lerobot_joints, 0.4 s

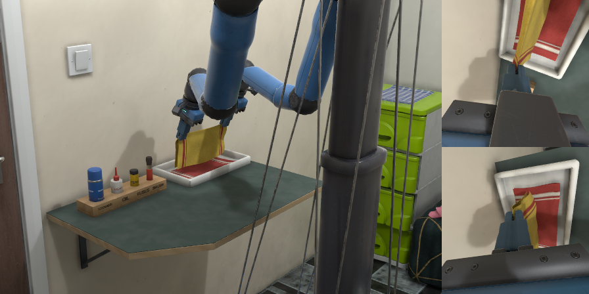R joints 14 13 91 6 -82 -105, 585 -322 956, 39 1 -92, -92 -1 -39, 3. L joints -37 28 68 -14 -78 -52, 585 -98 957, 39 0 -92, -92 -1 -39, 3. Torso joints 805. Base. Camera -780 1238 1547, 63 -71 -31, -75 -66 0
{"right_j1.pos": 14.3, "right_j2.pos": 12.5, "right_j3.pos": 91.2, "right_j4.pos": 5.9, "right_j5.pos": -81.7, "right_j6.pos": -104.8, "right_grip.pos": 3, "left_j1.pos": -36.8, "left_j2.pos": 27.9, "left_j3.pos": 68.2, "left_j4.pos": -13.7, "left_j5.pos": -77.8, "left_j6.pos": -51.8, "left_grip.pos": 3, "t1.pos": 805.0, "forward.pos": 0.0, "left.pos": 0.0, "turn_left.pos": 0.0}

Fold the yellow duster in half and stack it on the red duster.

{"right_j1.pos": 12.9, "right_j2.pos": 19.9, "right_j3.pos": 77.2, "right_j4.pos": 6.2, "right_j5.pos": -72.3, "right_j6.pos": -104.0, "right_grip.pos": 5, "left_j1.pos": -34.0, "left_j2.pos": 36.9, "left_j3.pos": 49.3, "left_j4.pos": -15.5, "left_j5.pos": -65.6, "left_j6.pos": -51.5, "left_grip.pos": 2, "t1.pos": 805.0, "forward.pos": -0.1, "left.pos": 0.2, "turn_left.pos": 0.0}
